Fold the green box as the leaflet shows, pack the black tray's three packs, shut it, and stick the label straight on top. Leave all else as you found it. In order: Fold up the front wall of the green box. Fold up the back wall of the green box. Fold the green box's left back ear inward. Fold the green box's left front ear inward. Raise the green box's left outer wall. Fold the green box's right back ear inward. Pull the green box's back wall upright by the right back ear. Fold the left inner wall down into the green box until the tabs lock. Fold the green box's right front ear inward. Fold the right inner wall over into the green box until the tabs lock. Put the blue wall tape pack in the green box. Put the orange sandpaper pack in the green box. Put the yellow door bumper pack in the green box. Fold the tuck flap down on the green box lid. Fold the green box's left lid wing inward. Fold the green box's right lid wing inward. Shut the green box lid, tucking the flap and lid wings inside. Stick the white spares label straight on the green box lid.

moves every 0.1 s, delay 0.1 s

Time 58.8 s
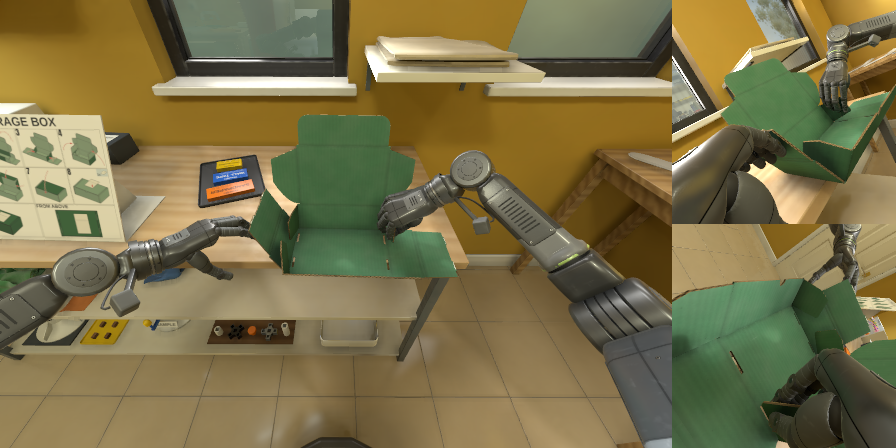C545 R535613353486595530404494474000t516538624i522551626m504550625r487548621l473548608e600586284 L454603329554580526448556435083t515502624i521405626m504404625r488403622l473405607e367578241 E500535

R500502498501502499500 L523492494492490494500
R499503498502504499500t500522490i497482491r501496498 L522494494494489493500
R498504497502505499500 L520496495496489493500e508528502
R497504496503506499500e507501494 L519497496497488493500e513538501
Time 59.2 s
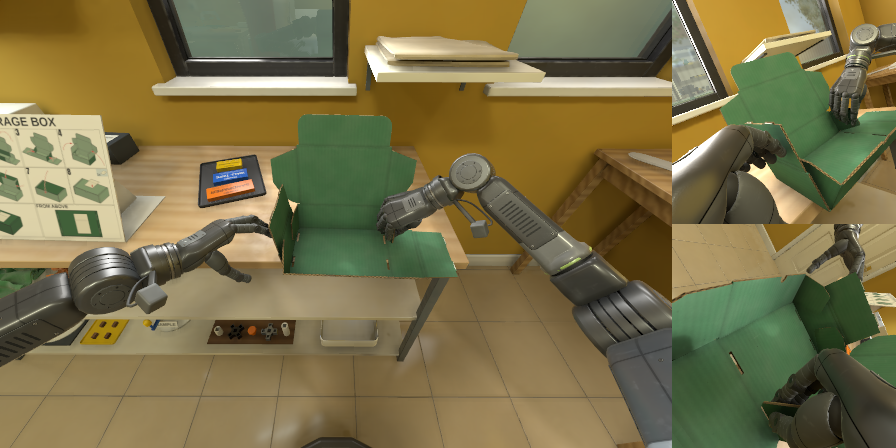C545 R534614353489594533403496478000t516538624i522551626m504550625r487548621l473548608e602587283 L463601327557578527463554424083t515502624i521405626m504404625r488403622l473405607e368581243 E500535

R497506495503508499500 L522499496497484493500i501499500e524558501
R496507495505510498500 L527501496498477492500e543579500
R495510494505511498500 L526503496500474492500e558587498
R495510495505511498500 L521502498501476494500e562574497
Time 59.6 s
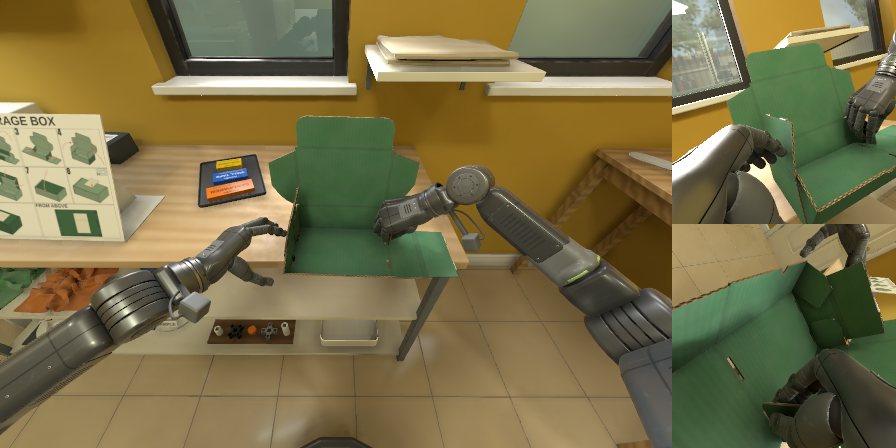C545 R533616352495592540400499490000t515538623i521551625m504550625r487548621l473548608e605588280 L472601326556572541491554417083t515502624i521404626m504404625r488403622l473405607e383608243 E500535

R496512495504509499500 L513502499501484498500i501499499e547548498
R496513497502507500500 L508502500500492500500e525522500
R498514498500505500500
R498515498499504499500
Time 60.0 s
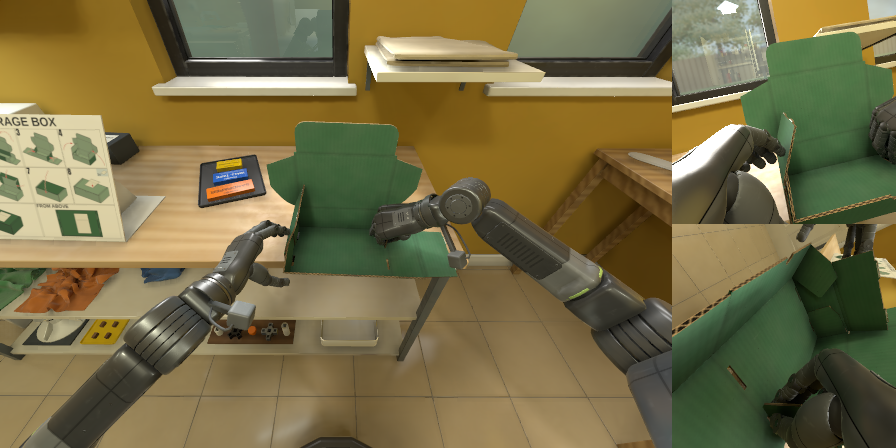C545 R531618352500589545400500500000t514538623i521551625m504550625r487547621l473548608e606590278 L475601326551570550506555417084t515502624i521403625m504404625r488403622l473405607e395621242 E500535

R500514498r501498499
Rt504524490i499487494m500495497 Li501500501
Li501501501
hold
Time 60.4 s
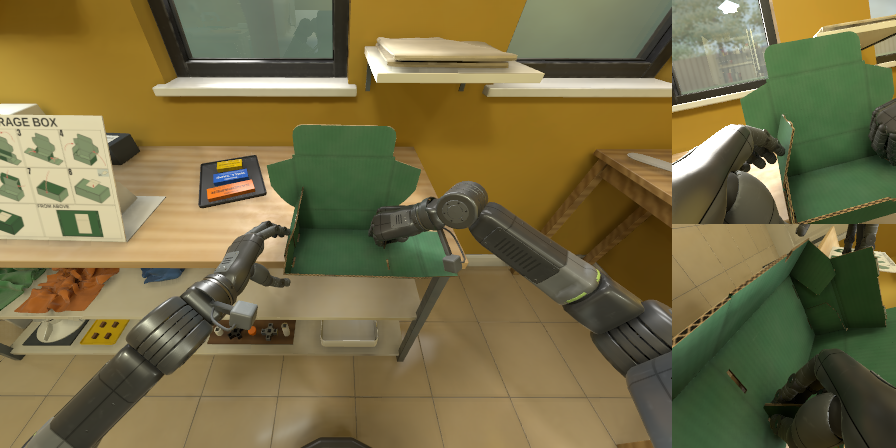C545 R531618352501589546400500503000t515537624i523550625m504549624r488548621l473548608e606590278 L475601326550570550506555417084t515502624i520403625m504404625r488403622l473405607e396621242 E500535

Li502502501
L502501501500501501500t500497500i501504500m500503500r500502500l499504501
L503501504501500502500t500492500i501509500m500508500r500508500l500509502
R502514497 L504501508502500504500t500488500i500512500m500512500r500511500l500513502
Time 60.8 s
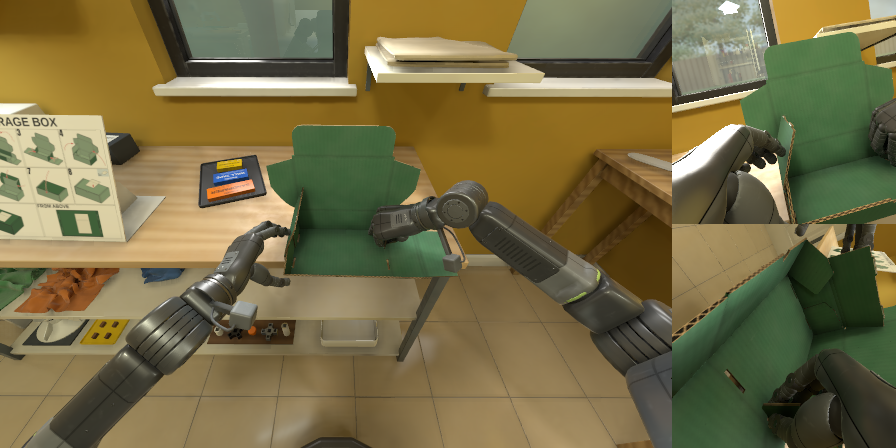C545 R531618352501589546400500503000t516537624i524549625m504549624r488548621l473548608e606590278 L475601327550570551506556417078t515499624i521405625m504407625r488406622l473411609e396621242 E500535

L505501511503499505500t500488500i500513500m500512500r500511500l499510500
L504502512503499506500t500503500i500513500m500512500r500512500
L504502512503500506500i501513500m500506500r500511500l499499499
L505503512503500507500i501507501m500505500r500505500l500502500
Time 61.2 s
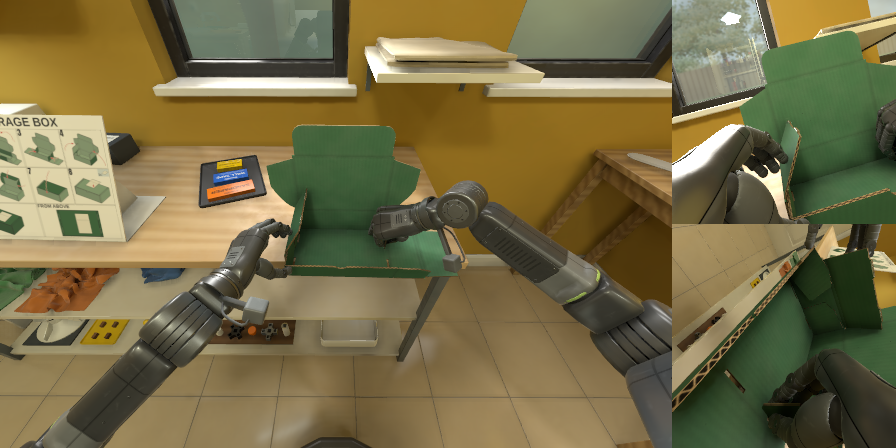C545 R531618352501589546400500503000t516537624i524549625m504549624r488548621l473548608e606590278 L475601331545570556504561421062t516497625i520418625m504422625r488421622l472421609e399622246 E500535

L505503511503501507500i501505501m500504500r500504500
L505503510504501508500i500505500
L505503509503503509500t500489500m500501499r500504500l500503500
L506504507502506509500t500478500i500508499m500503499
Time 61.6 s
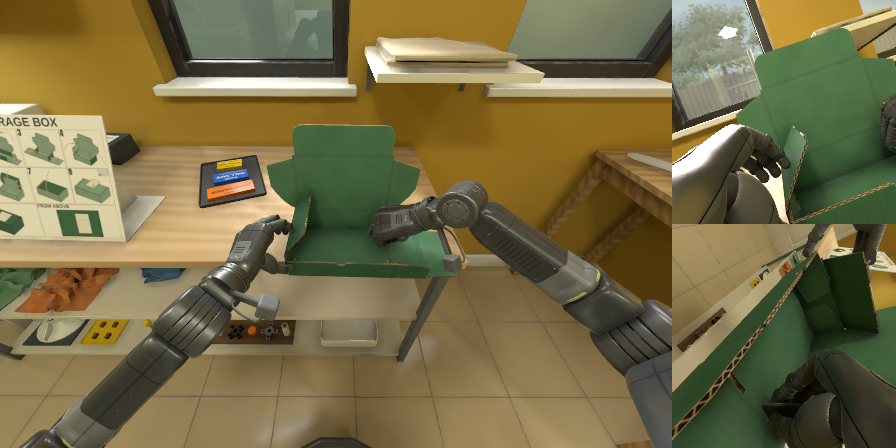C545 R531618352501589546400500503000t516537624i524550625m504549624r488548621l473548608e606590278 L476601334539570560500565424062t516501624i520423625m504425625r488424622l473423610e400622248 E500535

L506505504501509510500t500482500i500505499m500502499
L506505501500512511500t500489500i501505500m500504500r500502500l500502500
L506504500499512512500i501506499m500505500r500508500l500507500
L507504500498511513500i501507499m500505500l500508500
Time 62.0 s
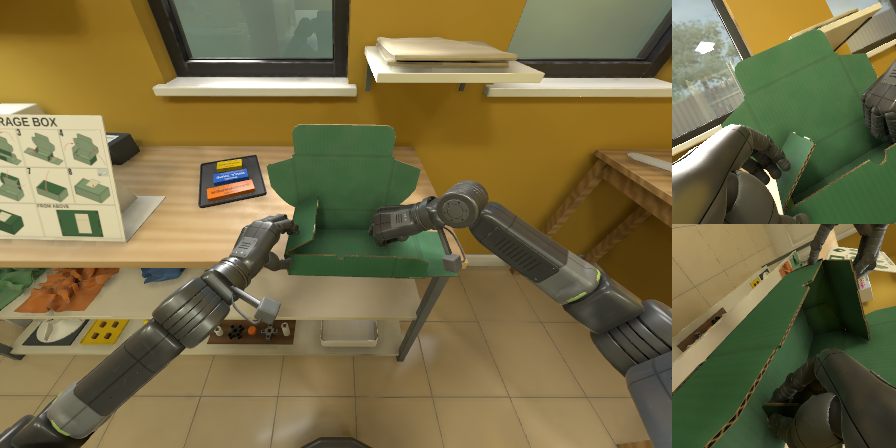C545 R531618352501589546400500503000t516537624i524550625m504549624r488548621l473548608e606590278 L477602334537574557482565426046t516487625i520425625m504428625r488428622l473426610e396617251 E500535

L507505499498509515500t499495499i501508499m500504500r500507500l500507500
L506506499498507517500t499494499m500503500r500504500l500504500
L506506499498504518500i501508499m500503500r500503500l500503500
L506507500497502519500t499495500i500507500m500503500r500503500l500503500
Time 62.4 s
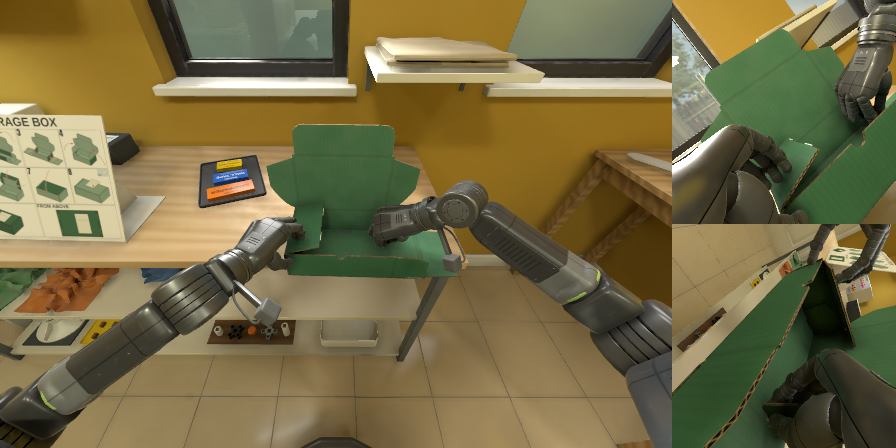C545 R531618352501589546400500503000t516537624i524550625m504549624r488548621l473548608e606590278 L479603334527581552463559428039t516484624i521429625m504432625r488436622l473434610e392610258 E500535

L506508500496498521500
L506509501495494523500e524492536
L506510501495494524500t499499500
L506512501495496524500t499501500i500502499
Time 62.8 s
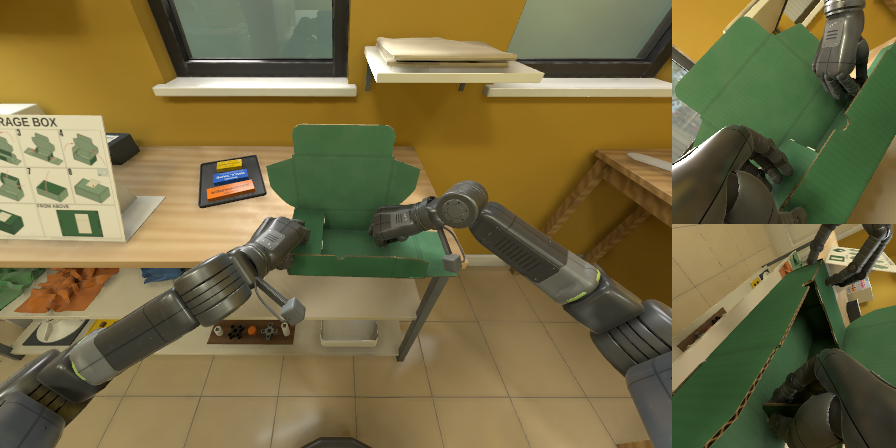C545 R531618352501589546400500503000t515537624i524550625m504549624r488548621l473548608e606590278 L480604334501587550453544424034t516482624i521433625m504433625r488438622l473436610e398607269 E500535

L505513500494500523500t500502500m501501500
L505514500493503521500t500503500i500499500
L503515501491504518500t500503500
L502516501490503514500t500498500i500491501m500492501r500490500l500487500
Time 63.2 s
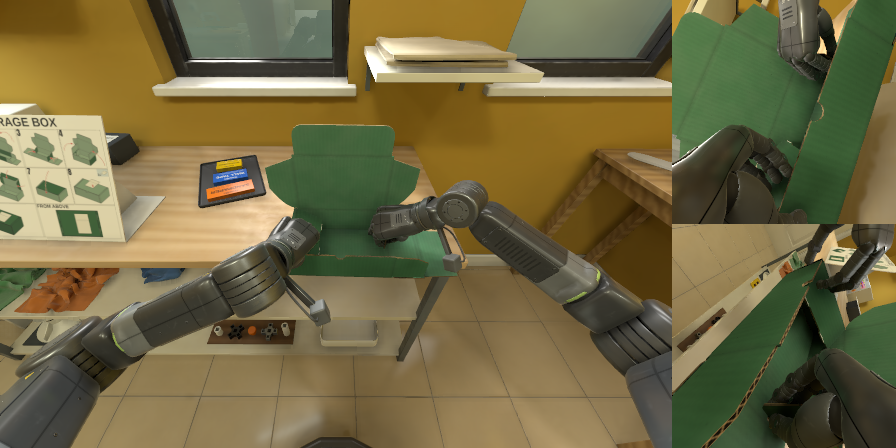C545 R530618352501589546400500503000t515537624i524550625m504549624r488548621l473548608e606590278 L481607333475586545442523422036t515484624i521434625m504433624r487438622l473436610e408603282 E500535

L500516501490501511500m500490501r501488500
L498513502492500507500m500489501r501488500
Lt500498500m500493500r501488500l500496499
Lr500491499
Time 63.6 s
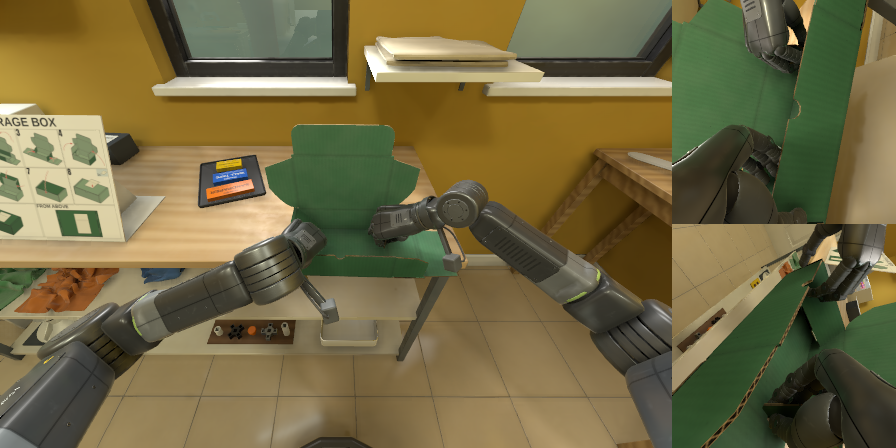C545 R530618352501589546400499503000t515537624i524550625m504549624r488548621l473548608e606590278 L482610333467586538439511421043t515482624i521426626m504423625r488426621l473424610e411601284 E500535

Lm500499500r499495500
R500500500500500500500 L500500500500500500500m500501501r499503500
Lm500502501r499505501
Lm500502501r500505501
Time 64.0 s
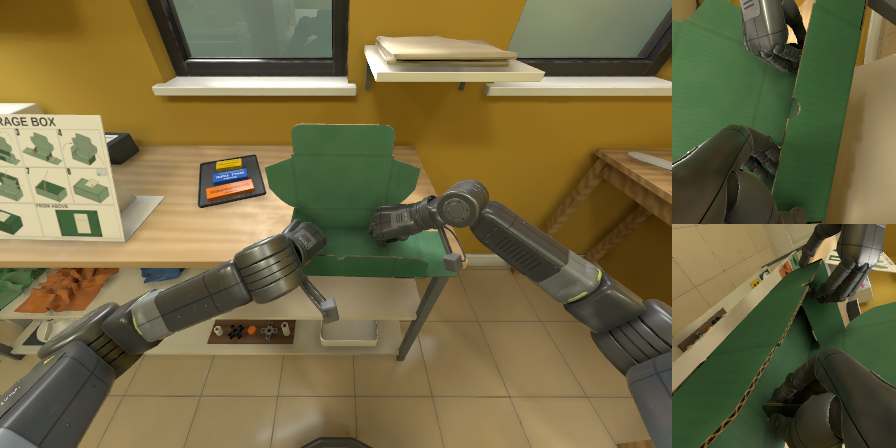C545 R530617351501589546400499503000t516537624i525550625m504549624r488548621l473548608e606590277 L482610333467586538440512421044t515482624i521425626m504421625r487421621l473423609e411601284 E500535

Lm500503500
Lm500504500
Lt499498500
R499506498499500500500 L497502500500500500500t499497500m500505500
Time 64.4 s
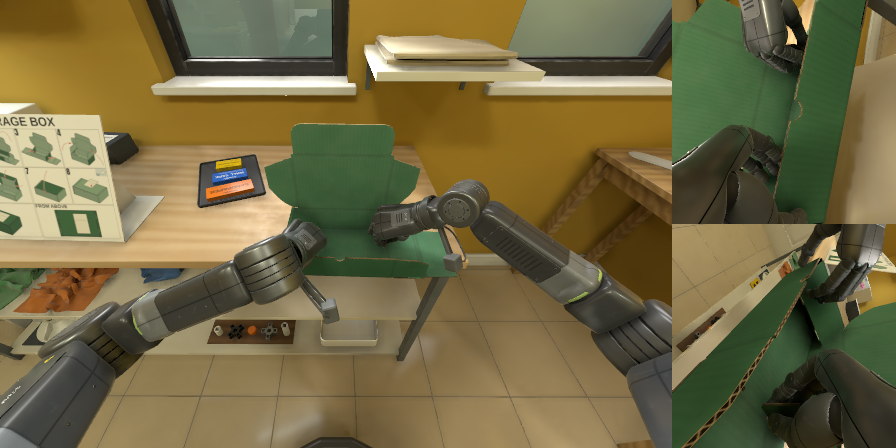C545 R530617351501589546400499503000t516537624i525550625m504549624r488548621l473548608e606590277 L482610332467586538439511421045t516483624i521425626m504421626r488425622l473423609e412601284 E500535

R500514497497500499500 L495503501501500499500m500506500
R500516496 L495505501499500500500m500506499
L497507502495500504500t499497500m500507499
L499508503494500506500m500508498
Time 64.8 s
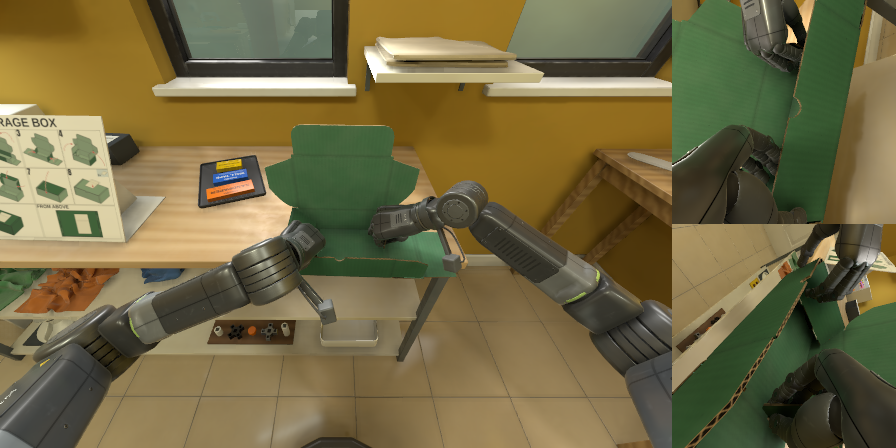C545 R530618352501589546400499503000t515537624i525549625m504549624r488548621l473548608e606590278 L481611333466586537439510421042t515481624i521425626m504424626r488425622l473423609e411601284 E500535

L499507502495500505500t499497500
Lm500505499
L498503501498500501500
Lm500502500
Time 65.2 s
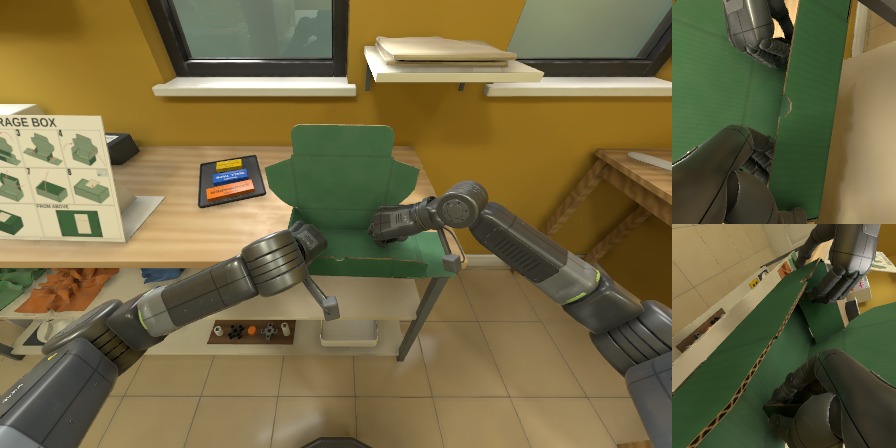C545 R530618352500589546400499503000t515537624i525549625m504549624r488548621l473548608e606590278 L481613333462586534438504421040t515481625i521425626m504428625r488424622l473423609e413601286 E500535

Lm500501500r500501499
hold
L497500501499502499500t499500499i500497500m500497500r500499499l500497500
L492499497497510497500t499503499i500495500m500493500r500496500l500495500
L487498495495518495500m500492500
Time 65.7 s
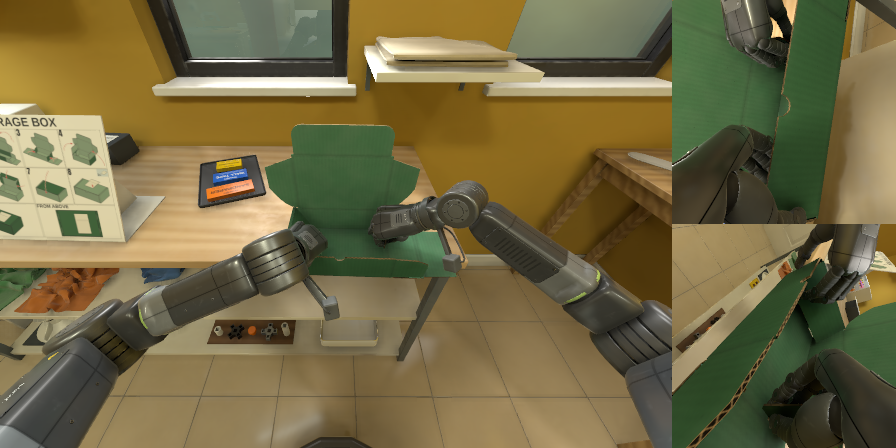C545 R530618352500589546400499503000t515537624i525549625m504549624r488548621l473548608e606590278 L481613333463587533438503422040t515481625i521425626m504428625r488424621l473423609e412601285 E500535

L485498495493522493500t499504500m500493500r500497501
L485497497490524493500m500496500
L487497502488526493500t500502501
L490497508486527493500m500500501
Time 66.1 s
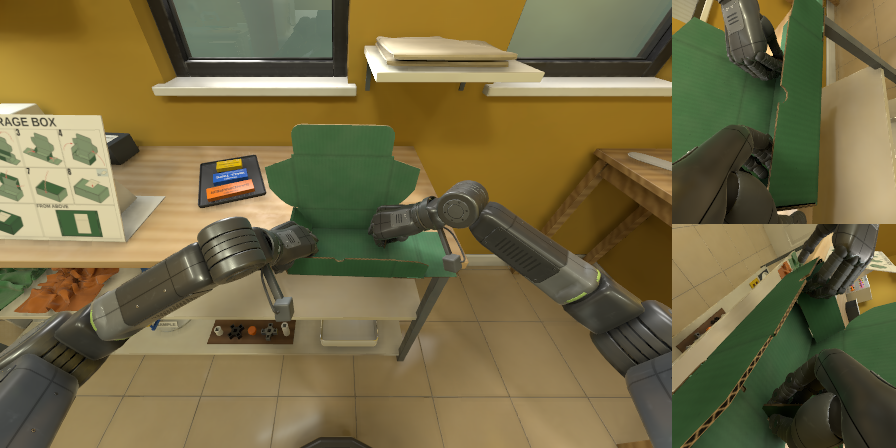C545 R530618352501589546400499503000t515537624i525549625m504549624r488548621l473548608e606590278 L477612331479592533419502442051t514485624i521421626m504419625r487417622l473418609e399598279 E500535

L493498515484527493500t501500500m500502501r500503500
R501516497497499499500 L495498521483526494500r500503500
L497498524483525495500m500503500r500503500
L498497523484522496500
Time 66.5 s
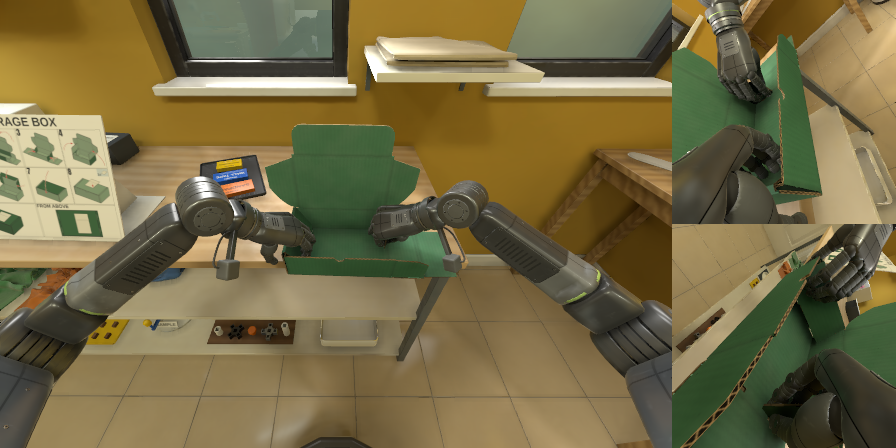C545 R530618352500589546400499503000t515537624i525549625m504549624r488548621l473548608e606590278 L475611335496598518403501475051t515486624i521421626m504419626r488419622l473418609e396593280 E500535

L499498518488517497500
L500499511492511498500m500502499
L500499505
L500499502499502500500m500502499r500499500
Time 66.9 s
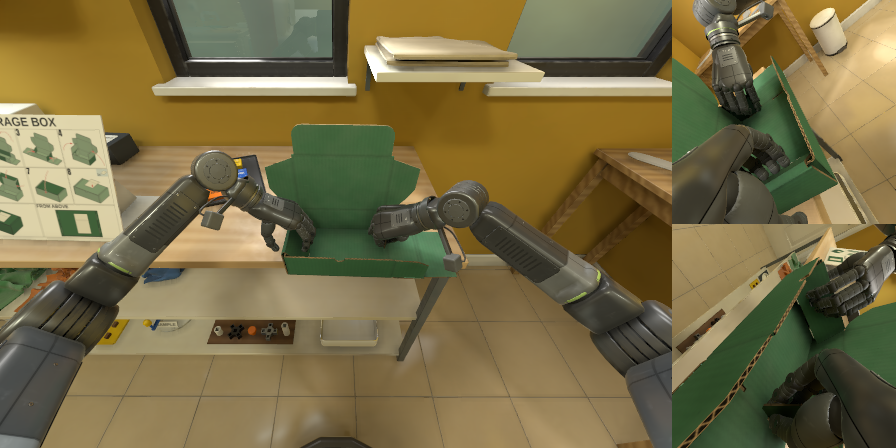C545 R530618352500589546400499503000t515537624i525549625m504549624r488548621l473548608e606590278 L475611342504600500400504500051t515486624i521420626m504420625r488421622l473418609e405589288 E500535

hold
Li501501500
Rr500498499 Lt500499500m500501500r500501500l500502500
Rt503529487i495486494m501494497 L500501504t500495500i500501500m500500501r500505500l500506500
L500502508500501500500i499500500
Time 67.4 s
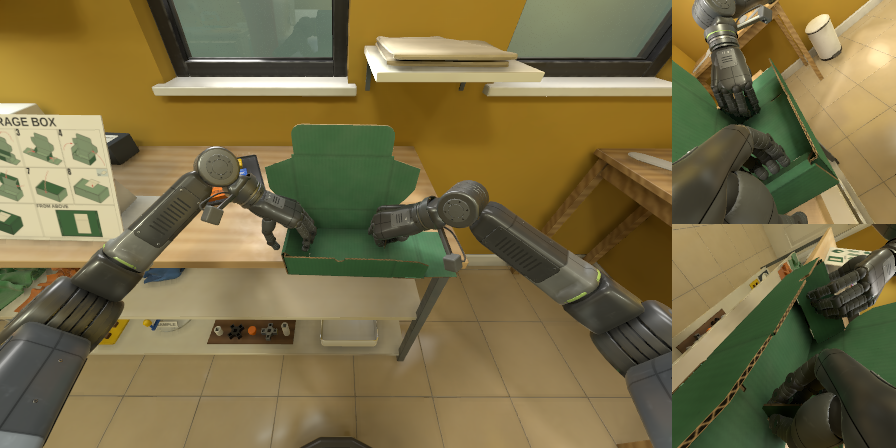C545 R530618352500589546400499503000t515537624i525549625m504549624r488548621l473548608e606590278 L475611342504600500400504501051t515485624i521420626m504420625r488420622l473419609e406589288 E500535

Ri496486493 L501502512500502499500r500502500l500506500
Ri498484493r501497499 L502502513500502499500t500496500r500499500
L501503513t500501500i500501500r500501500l500500501
L502504512501501500500t500494499i500504499m500503499l500498500
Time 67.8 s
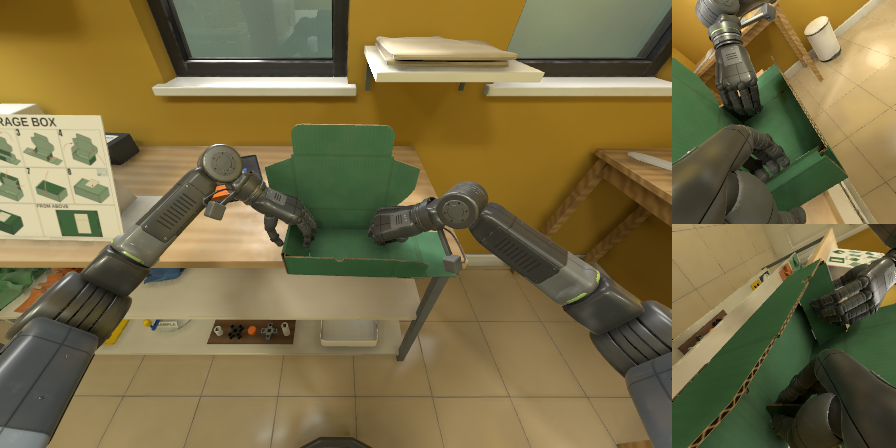C545 R530619351500589545400499502000t512539623i518551625m504550625r487549621l472548608e606590278 L475611347505600499400505503045t515480624i520420626m504420626r488422622l473426609e409588291 E500535

L501506509502501501500t500495499
L501507507503501502500t500494499i500504499m500503499l500500499
L501508506504500503500i500504500m500503500r500502499l500502500
L501508506504500503500t500498500
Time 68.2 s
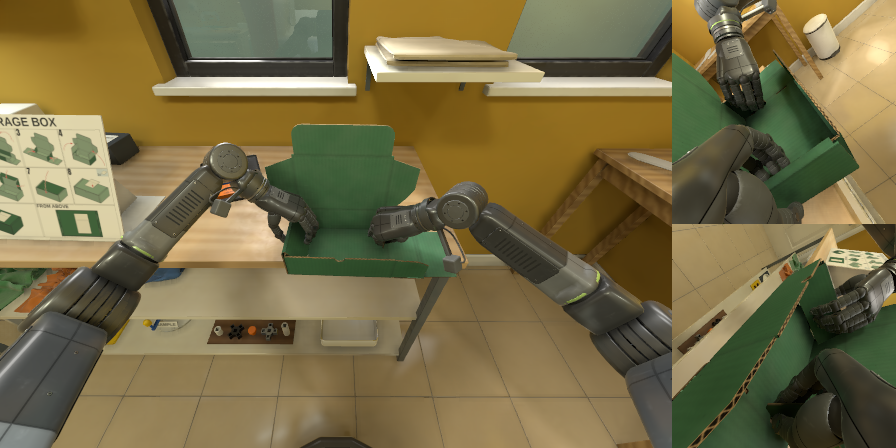C545 R530618351500589545400499502000t512539623i519551626m504550625r488548621l472548608e606590278 L476614350503600502400503505038t515475623i521423625m504422625r488424622l473424609e411588292 E500535

R502513499 L501507504503500503500t500498500i500504500m500503500
R502512499497499499500 L500505503t500498500l500502500
R503509499497497499500 L500503502501499501500t500498500i500504500m500502500
R503506499496495499500 Lt500498500m500502500l500502500
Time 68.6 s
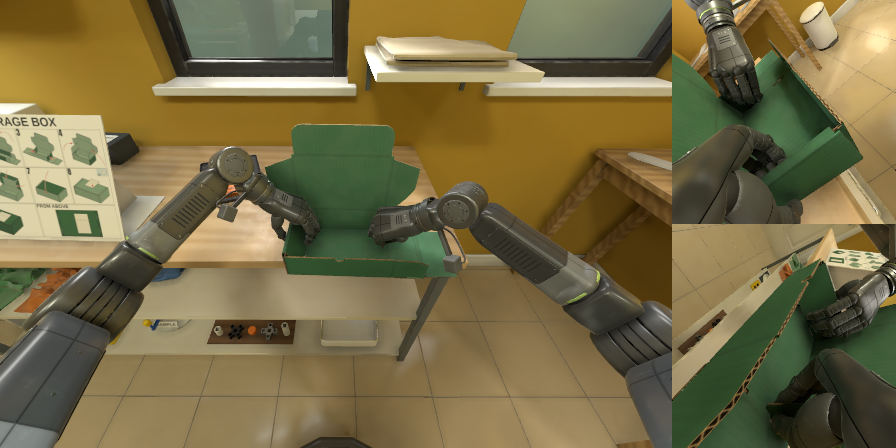C545 R530618351500590545400499501000t512539623i519551626m504550625r488549621l472548608e606590278 L476616352500600506400500505033t515473623i521425625m504425625r488426621l473427609e412588292 E500535

R504503500496494499500 Lt500498500m500502500
R503500500497494499500 Lt500498500i500504500m500503500l500502500
R503498500498494499500 Lt499507501i500502500r500502501l500498500
R502497499498496500500 Lt499507501i500502500m500503500r500503501
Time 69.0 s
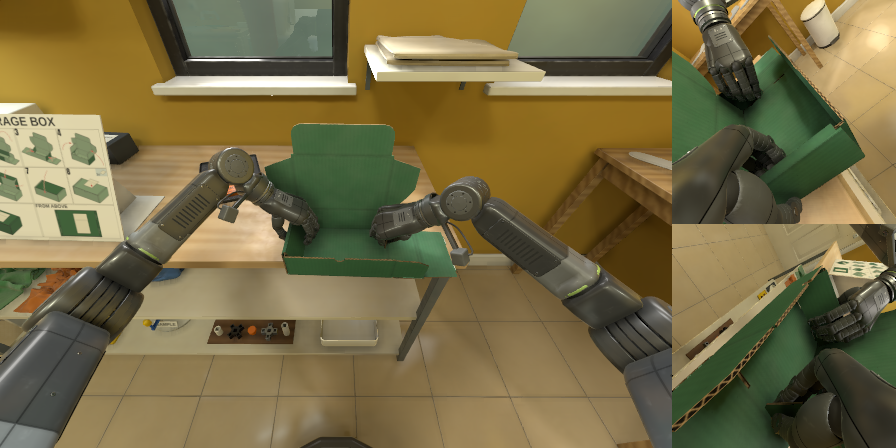C545 R531618350497591541400500494000t513539623i519552626m504550625r488549621l472548608e605589278 L476616351500600506400500504029t516471623i521427625m504427625r488426621l473428609e411588291 E500535

hold
R500498499499499500500 Li500502500
Lm499502500
hold
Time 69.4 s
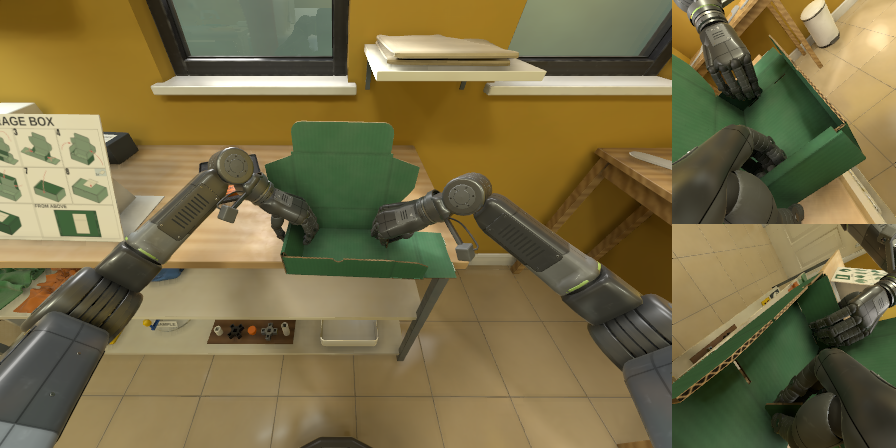C546 R532617350496592539400499490000t513539623i519552626m504550625r488549622l472549608e605588279 L476616351500600506400500504035t515478624i521428625m504428625r488428622l473426609e411588291 E500535

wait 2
Ri500482491r501496498
R500501499m501492495
Lm501501500
Rt504527487i498483492
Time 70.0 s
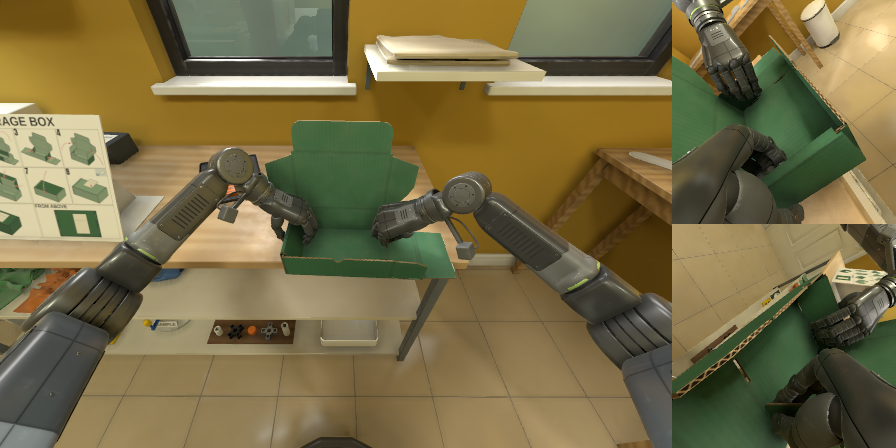C546 R532617350495592539400499490000t514539623i521551626m504550625r488549622l472549608e605588279 L476616351500600506400500504034t515478624i521429625m503429625r488428622l473426609e411588291 E500535

R500501498i498483492
Li501501500
R500501498500500500500
Lm500501499
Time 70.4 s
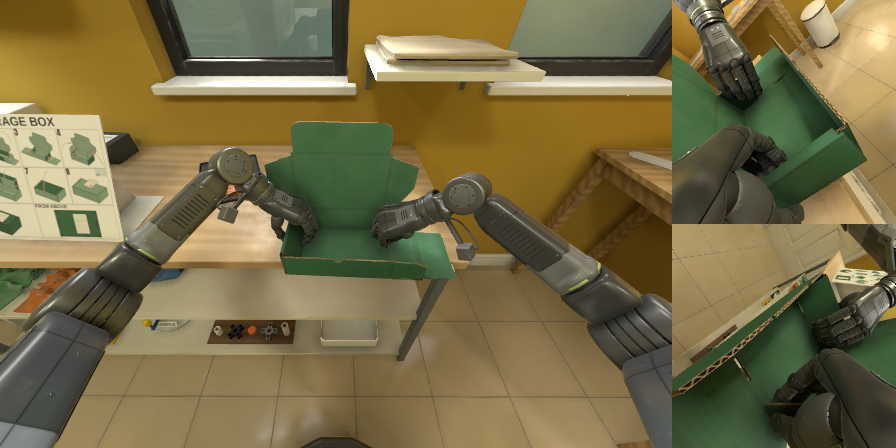C545 R532617350495592540400499490000t514539623i522551626m504550625r488549622l473549608e605588278 L476616351500600506400500504034t514478624i521429625m504429626r488428622l473426609e411588291 E500535

Rl501500500 Lt501499500i500501500r500503500l500502500
L499499499500501499500t501495500i499500500m500501500r500506500l500505500
L498499500500501498500m499500500
L497499500500501497500r500503500l500505500
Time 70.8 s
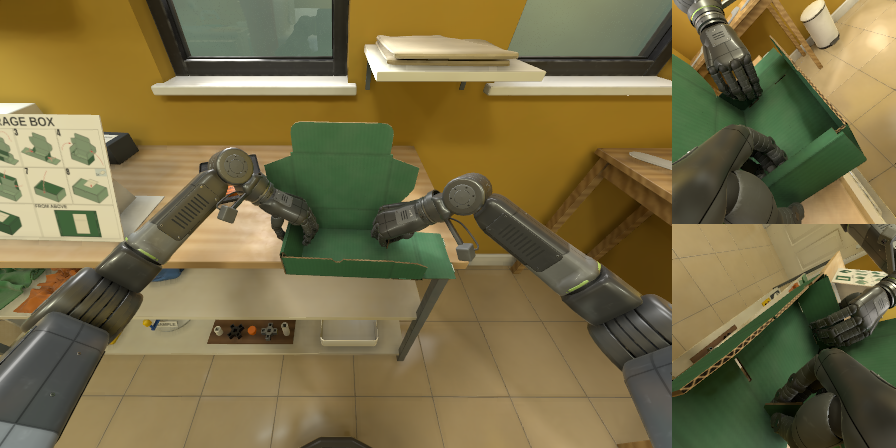C546 R532617350495592540401499490000t514539623i522551626m504550625r488549622l473549609e605589278 L476616351501600506400501505031t515474624i521429625m504429625r488432622l473430609e411588291 E500535

L496499500500501496500t500496500r500500499l500505500
L496499499500501496500t499496500
L497499500500501496500m501500500r500501499l500504500
L497499500500501496500t500496500l500504500
